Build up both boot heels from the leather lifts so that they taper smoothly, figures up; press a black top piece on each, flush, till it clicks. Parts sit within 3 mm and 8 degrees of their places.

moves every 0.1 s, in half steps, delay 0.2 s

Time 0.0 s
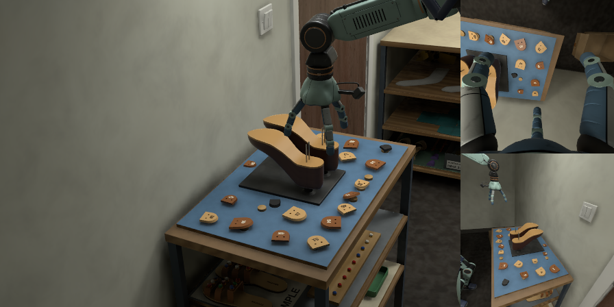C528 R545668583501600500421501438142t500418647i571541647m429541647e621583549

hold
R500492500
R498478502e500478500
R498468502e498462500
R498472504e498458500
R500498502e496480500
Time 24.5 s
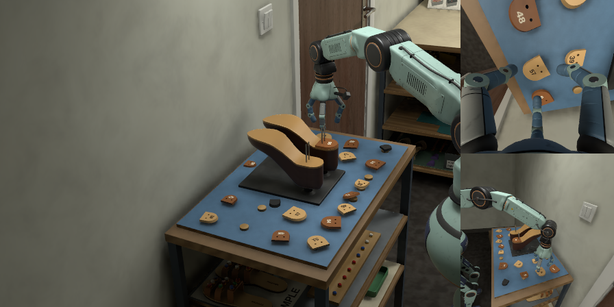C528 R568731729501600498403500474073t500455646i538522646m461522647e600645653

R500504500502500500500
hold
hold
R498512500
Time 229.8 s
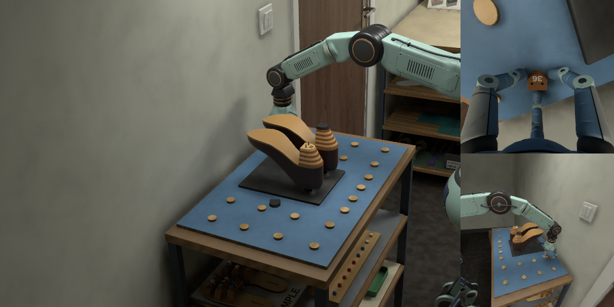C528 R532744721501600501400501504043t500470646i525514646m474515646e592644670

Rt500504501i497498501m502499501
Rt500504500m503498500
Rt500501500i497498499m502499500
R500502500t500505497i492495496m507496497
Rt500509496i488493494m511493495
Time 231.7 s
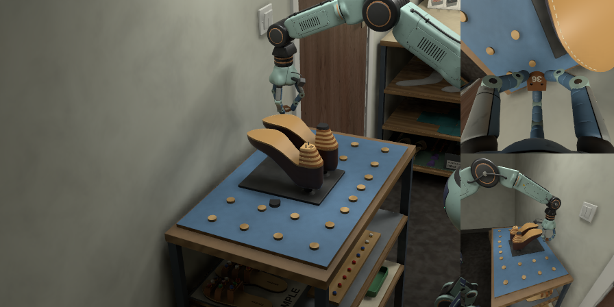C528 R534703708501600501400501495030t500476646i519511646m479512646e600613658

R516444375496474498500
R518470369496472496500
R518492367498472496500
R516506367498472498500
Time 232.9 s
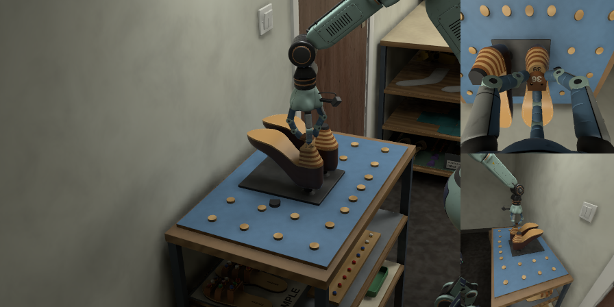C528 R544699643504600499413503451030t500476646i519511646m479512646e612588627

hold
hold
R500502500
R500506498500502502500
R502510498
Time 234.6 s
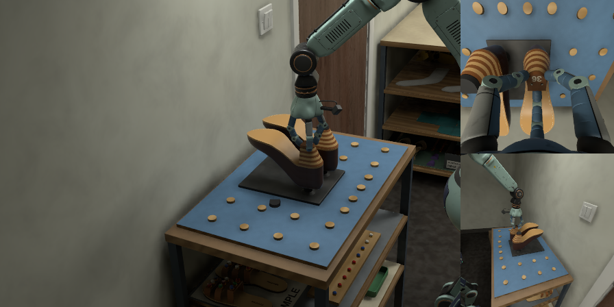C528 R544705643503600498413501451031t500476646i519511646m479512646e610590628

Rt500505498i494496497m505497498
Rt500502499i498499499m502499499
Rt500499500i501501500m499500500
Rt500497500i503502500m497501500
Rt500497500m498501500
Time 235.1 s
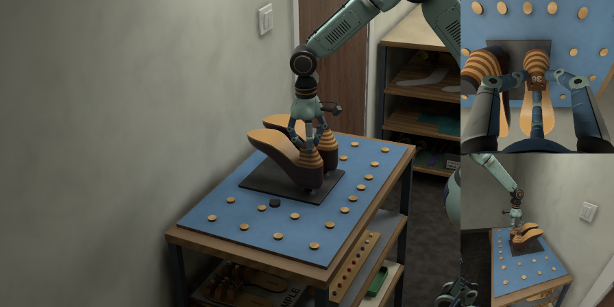C528 R544705643503600498413501451034t500475646i521512647m478512646e610590628

hold
R500498500i503501500
R500486500i502501500
R498472498i501501500
R484460492502502500500
R466462485502504500500
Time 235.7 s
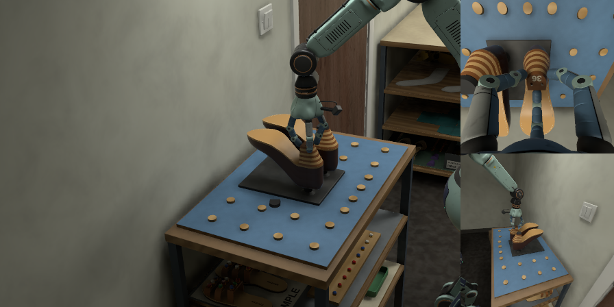C528 R544704643503600498413501451039t500472646i524513646m476513646e611589628

R437482472500508502500
R415512460500510502500
R409546461502510502500
R417576462502508502500
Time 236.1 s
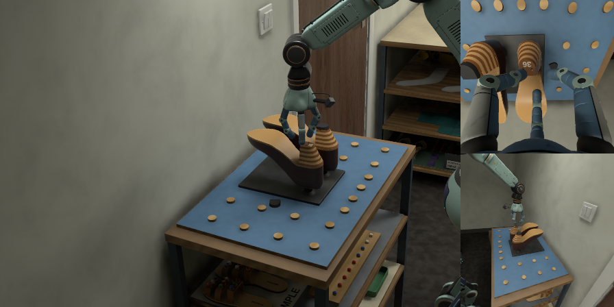C528 R534697638502600499411501455039t500472646i524514647m476513646e605593625

R441598474500506502500
R464612485500504502500
R482612493500502504500
R494604498
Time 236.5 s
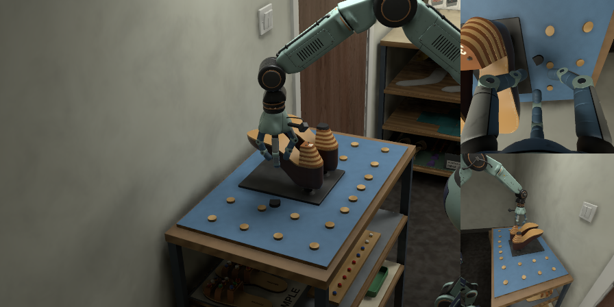C528 R520712632502600500409502459039t500472646i524514647m476513646e593604624

R500576500
R502542502
R502516502
R502506500
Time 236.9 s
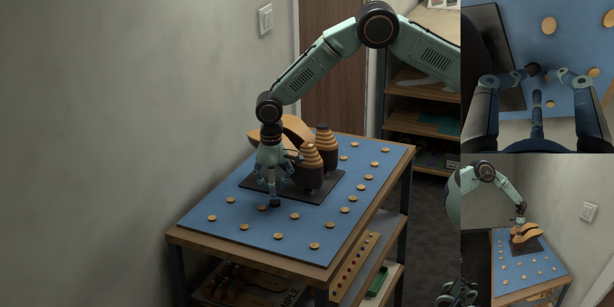C528 R517733631501600500408501460039t500472646i524514647m476513646e584616624

hold
hold
R500510500500502500500
R500520500
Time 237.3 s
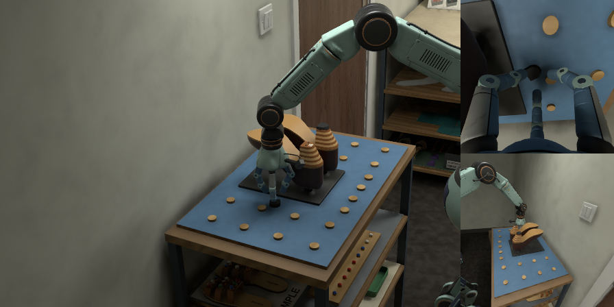C528 R517735631500600500408500460039t500472646i524514647m476513646e584617624

R500528502
R500530502
R500526500
R500516500
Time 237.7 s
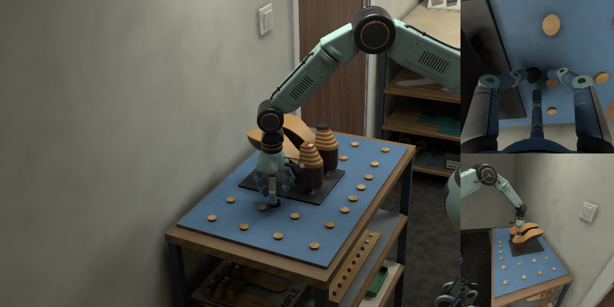C528 R517739631500600500408500461039t500472646i524514647m476513646e582619624

R500506500
hold
hold
Rt500511500i490494500m509495500
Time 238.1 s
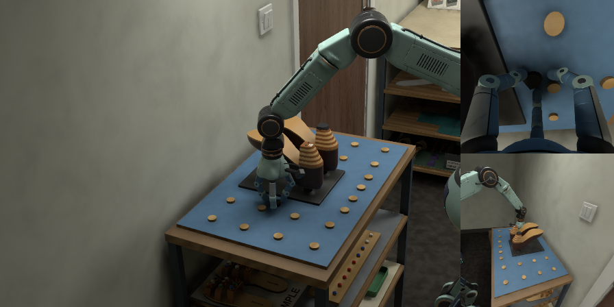C528 R517743631500600500408500461039t500472646i524514647m476513646e581621625

hold
Rt500503500i498499499m502499500
Rt500502499i495497498m505498498
hold
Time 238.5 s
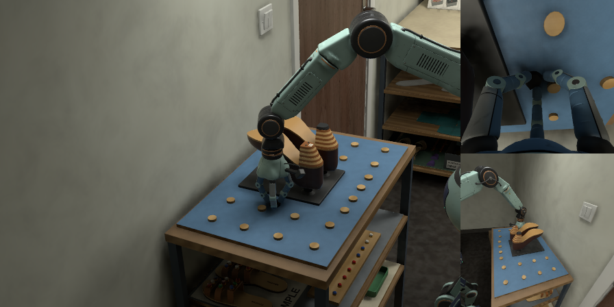C528 R517743631500600500408500461023t500481646i516509647m482510647e581621625

Rt500504499i495497498m506497498
hold
Rt500502499i499500500m503497499
Rt500502499
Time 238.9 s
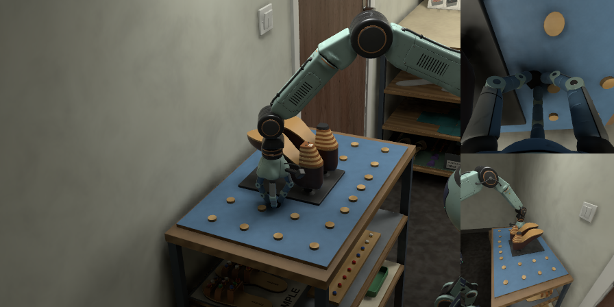C528 R518743631500600500408500461019t500481646i513507645m484511646e581621624

hold
hold
R500498498
R498494498
R498490500
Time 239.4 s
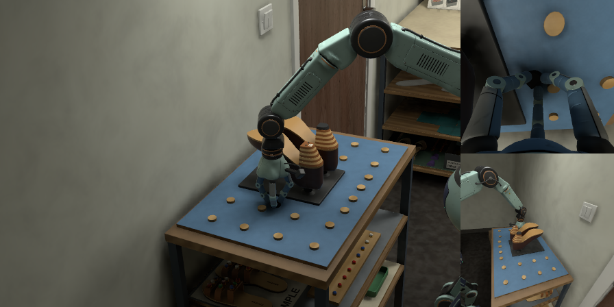C528 R518743631500600500408500461019t500481646i512508645m484511646e581621624

R500486500
R496486498
R490490494
R476496487
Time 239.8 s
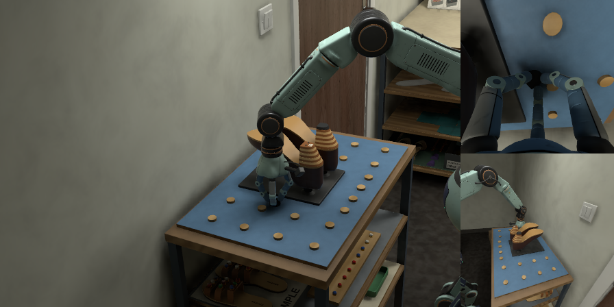C528 R517741631500600500408500461019t500481646i512508645m485511646e582620624

R459498477
R457500475
R469502481
R484502490
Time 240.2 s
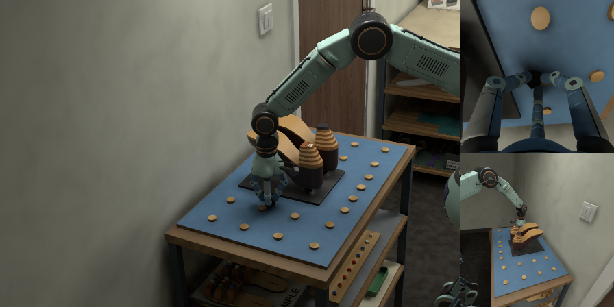C528 R512739628501600500408500461019t500481646i512508645m485511646e580623623

R494504498
R498506500
hold
R500504500t500501499i501500500m501497499
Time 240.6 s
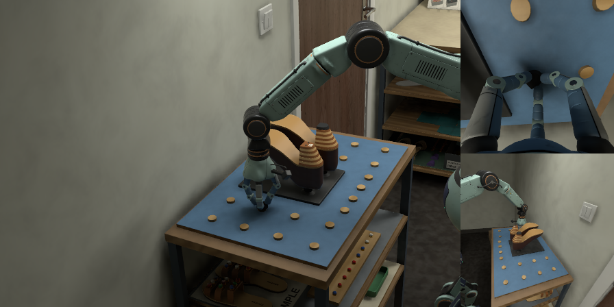C528 R508740625500600500408500461019t500481646i512508645m485511646e578626621

Rt500497500i506503501m497500500
Rt500492501i511506502m492502501
Rt500491501i511506502m491504501
hold
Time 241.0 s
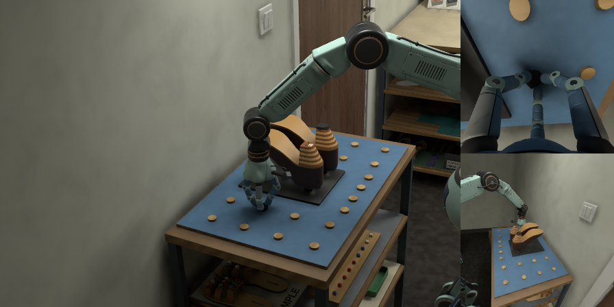C528 R508741625500600500408500461021t500480646i514508645m484511646e578627621

hold
hold
hold
hold
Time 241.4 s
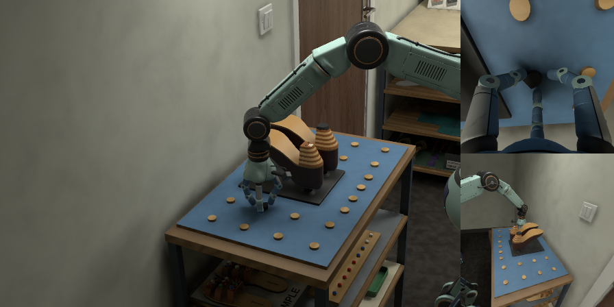C528 R508741625500600500408500461041t500471647i525514647m475514647e578627621

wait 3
R500482500t500498500i502501500m498501500
R500466500500504500500
R502462502500518500500t500498500
R500468502500536500500
R500482504500560500500
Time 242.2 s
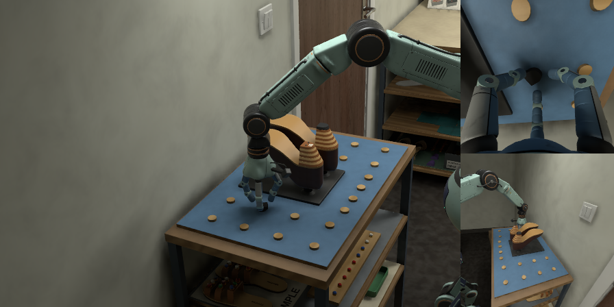C528 R508737625500600500407500462044t500470647i526515647m474515647e579625621

R500494506500580500500
R500500506500590498500
R500500506500590500500
R500500506500576500500
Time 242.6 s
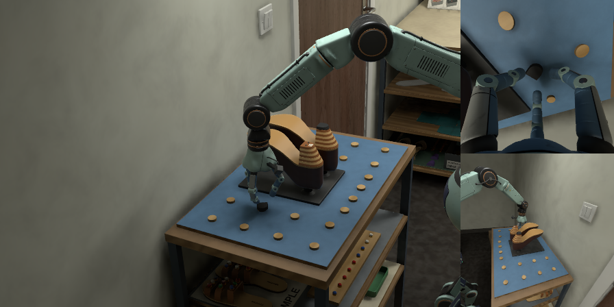C528 R508733626500600500400500503046t500469647i526515647m473515647e580622621

R500502504500556500500
R500508500500534500500
R500514500
R500510500500502500500
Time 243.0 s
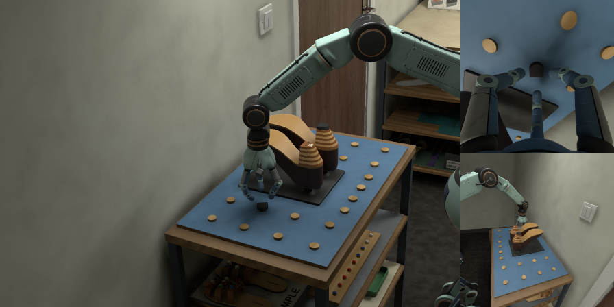C528 R508733627501600500417501555046t500469647i526515647m473515647e580623622

hold
hold
R502512498500492500500
R502524498500486500500
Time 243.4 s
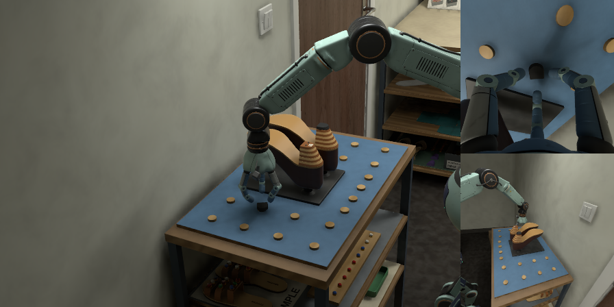C528 R508735627501600500420500560046t500469647i526515647m473515647e580624622

R502532500500490500500
R500534500
R500528500
R500518500t500506500i495497500m506497500
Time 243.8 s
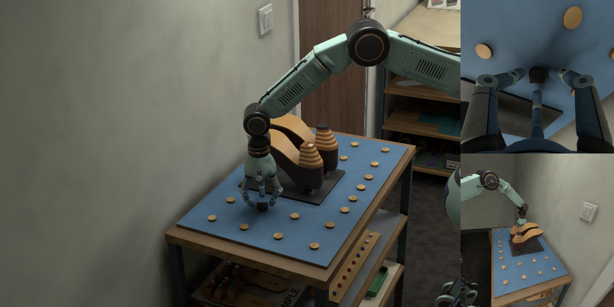C528 R508739627501600500417501555046t500469647i526515647m473515647e579626622

Rt500511500m509495500
Rt500505500i495497500m505497500
R500500500t500506500i494497500m505497500
Rt500503499i495497498m504497498
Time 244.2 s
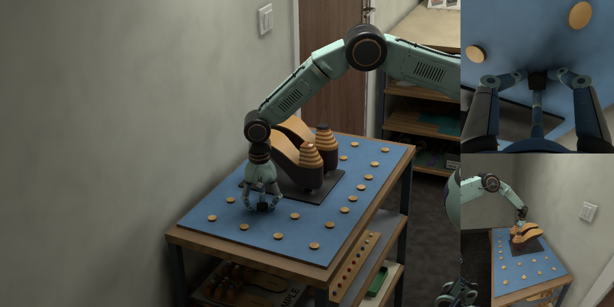C528 R508743627501600500416501555036t500474647i523513647m478513647e577628622

Rt500507497i491495496m509495496
Rt500511495i487492493m514492493
Rt500509496i489494494m512494494
R500498500t500507497i491495496m509495496
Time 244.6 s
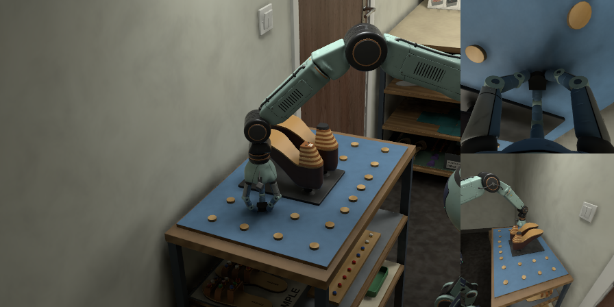C528 R508743627501600500416500555028t500478647i520511647m481511647e577628622

R500488500
R500470500
R500436500
R502404500500498500500
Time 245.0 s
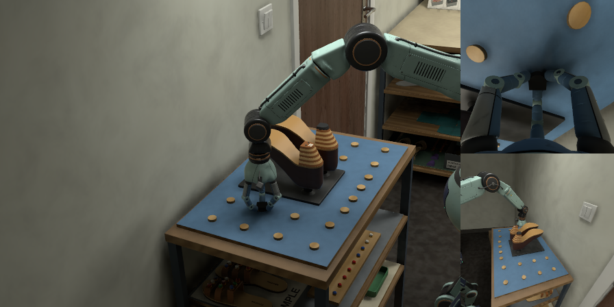C528 R508742627501600500416500555027t500479646i520511646m482511646e578626622

R506384502500494500500
R516378508500486498500
R536386517498468498500t500509497i489494495m511494495
R557394526498448498500t500510496i487493494m512493494
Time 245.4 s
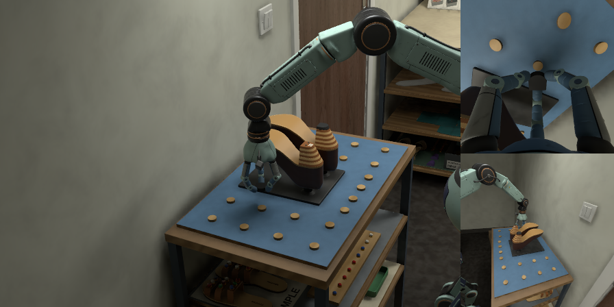C528 R509724627500600500415500553027t500479646i520511646m482511646e584616621

R575412534498432498500m513493494
R589434539498422496500
R595464543498418496500
R593486543498418496500
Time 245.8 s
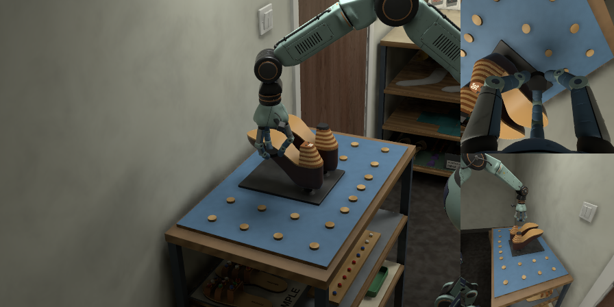C528 R522699633501600499401501513027t500479646i520511646m482511646e601596624

R579500538498428498500
R557508526498446498500
R532518515500470498500
R510524506500488498500
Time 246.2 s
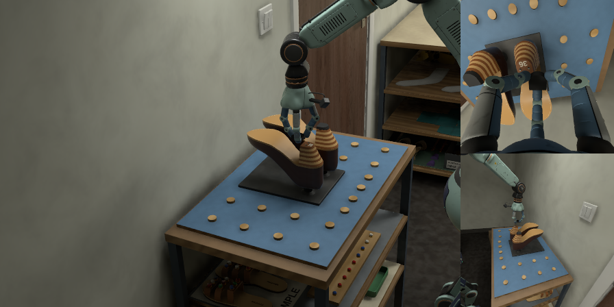C528 R541696642502600498409501459027t500479646i520511646m482511646e612588627

R502520502t500507497i491495496m508495496
hold
R500502500
Rm509495496
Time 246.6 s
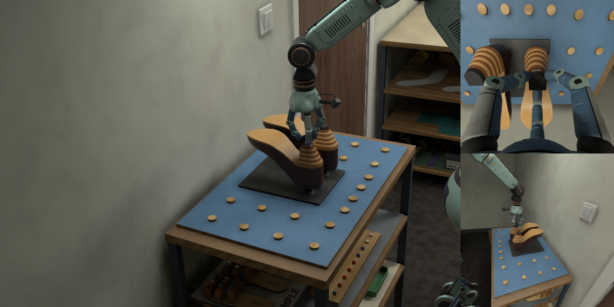C528 R543700643504600498413502450027t500479646i520511646m482511646e612589627

hold
hold
R500502500
R502506502500500498500
R502508502
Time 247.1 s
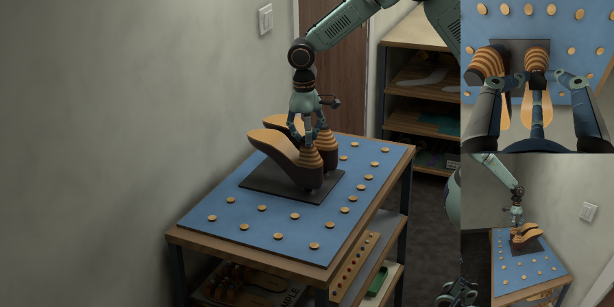C528 R543700643504600498413502451027t500479646i520511646m482511646e611589627

R500510502500500498500
R500508502
R500508500
R500506500
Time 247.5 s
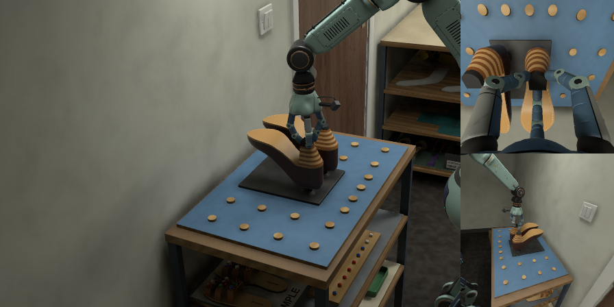C528 R544702644505600498413504451027t500479646i520511646m482511646e610590628

R500504500
R500504500
Rt500509496i489494495m511493495
R500506500t500510496i487493494m512493495
Rm513492494
R500500500
hold
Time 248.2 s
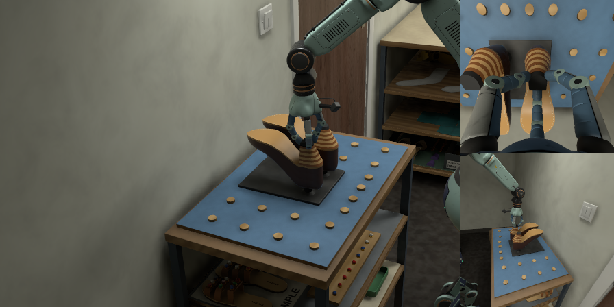C528 R544703644505600498413503451027t500479646i520511646m482511646e610590628

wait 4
R500504500t500513494i484491492m515491492
R500508500t500512495i485491493m515491493
R500512500t500514494i483490491m517490492
R500516500t500516492i480488489m520489489
R500518500t500518491i478487487m522487487
R500522500t500519490i476486486m523486486
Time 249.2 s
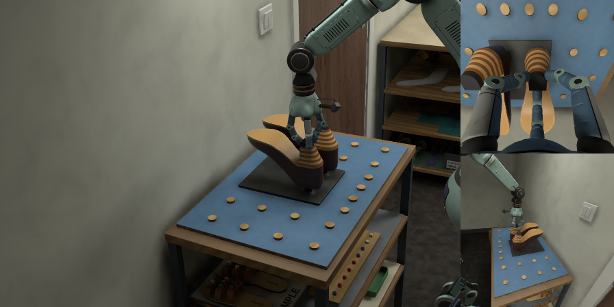C528 R544703644505600498413503451027t500479646i519511646m482511646e609590628

R500526500t500521490i474485484m526485484
R500526500t500522488i472484482m527484482
R500526500t500523488i471483481m528483481
hold
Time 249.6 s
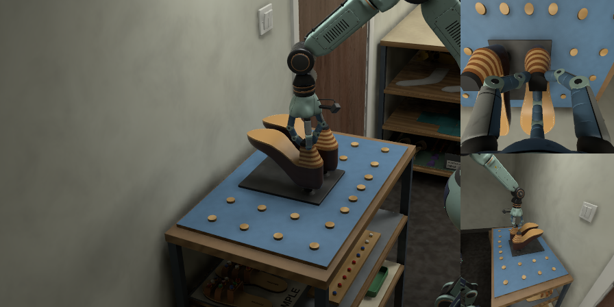C528 R544704644505600498413503451026t500480645i519511645m483511645e609590628

hold
R500520500
R500516500
R500510500
R500504500
R500500500
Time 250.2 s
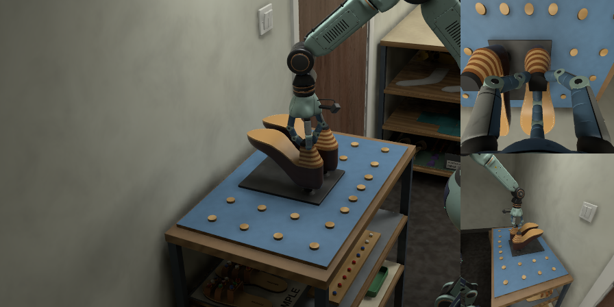C528 R544704644505600498413503451026t500480645i519511645m483510645e609591628

R500496500
hold
R500496500t500521490i473485484m526484483
Rt500523488i471483481m529483480
hold
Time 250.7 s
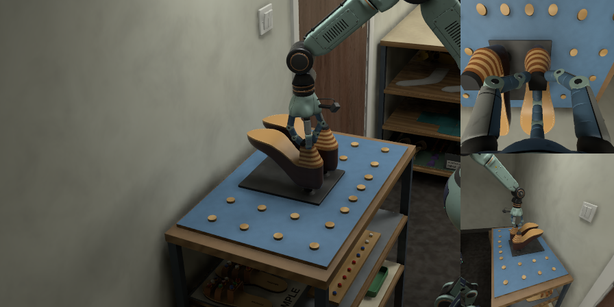C528 R544703644505600498413504451026t500480645i519511646m482510645e609590628

hold
R500500500i472484481m528484481
hold
hold
hold
R500500500
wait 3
Rt500516492i479488488m521488488
Rt500505498i493496497m506496497
Rt500499500i501501500m499501500
Rt500497500i502501500m498501500
hold
hold
R500498500t500494500i506504500m494504500
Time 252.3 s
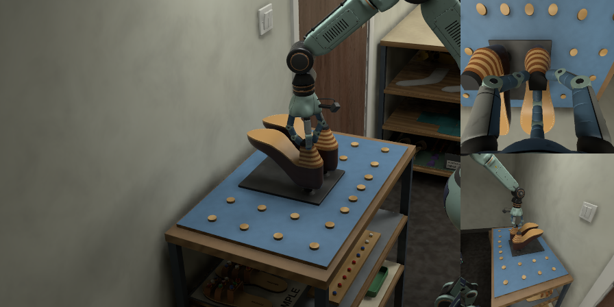C528 R543703644505600498413503451032t500476646i522512646m480512646e609590628

R500486500t500488501i510506501m489506501
R502468500
R506438496
R514414492500500502500t500497500m497502500
R535402479m498501500
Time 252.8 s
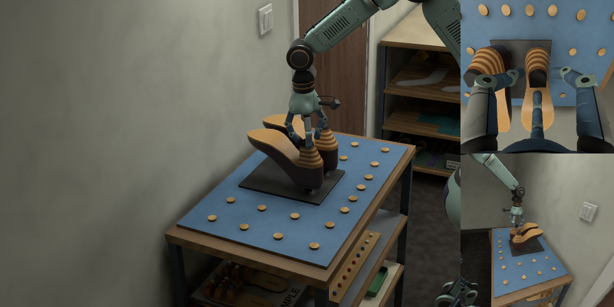C528 R544700644505600498413503451051t500466646i530517647m472517646e611589628

R559412466502500504500
R573434456502500504500
R577458454502500504500
R555482466
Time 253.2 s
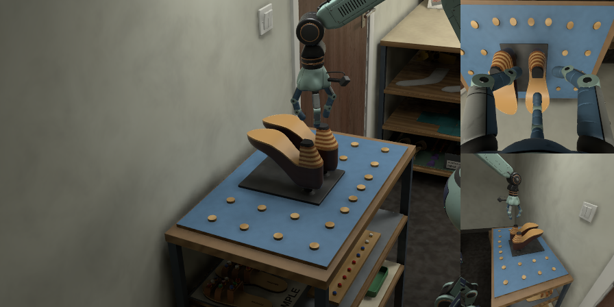C528 R551681640503600499413502451057t500463646i531518647m469518647e626580623

R529496481500500500500
R510500494500500500500
hold
hold
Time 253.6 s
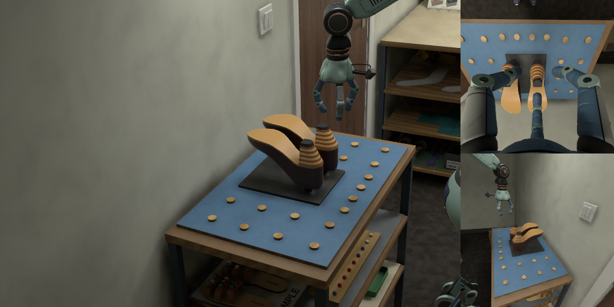C528 R563675632500600500413500450057t500463646i531518647m468518647e640575619

hold
hold
hold
hold
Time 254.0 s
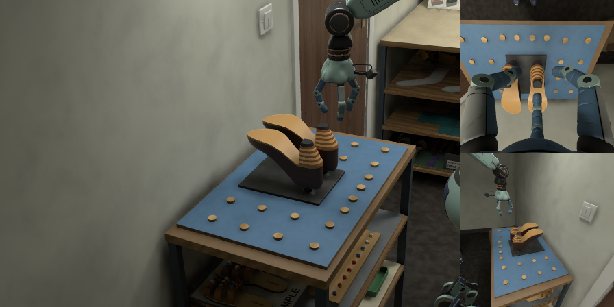C528 R563675632500600500413500451057t500463646i531518647m468518647e640575619

hold
hold
hold
hold
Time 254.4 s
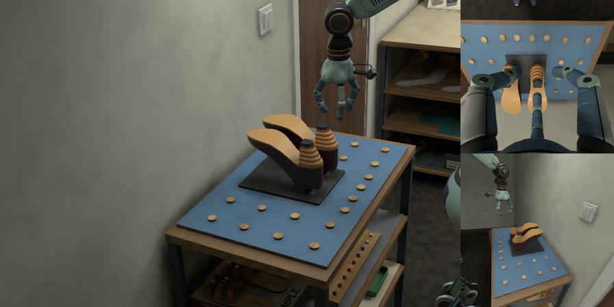C528 R563675632500600500413500451057t500463646i531518647m468518647e640575619

done
